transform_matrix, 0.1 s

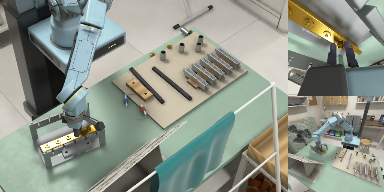R 543 -302 50, 0 0 -100, -61 80 0, 20. Camera 1408 -803 1369, -48 45 -75, 66 75 3
matrix: -0.796 -0.606 0.000 0.543 -0.606 0.796 -0.004 -0.302 0.002 -0.004 -1.000 0.050; gripper: 0.020

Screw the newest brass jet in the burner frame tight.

matrix: -0.418 -0.908 0.002 0.545 -0.908 0.418 -0.004 -0.298 0.002 -0.004 -1.000 0.050
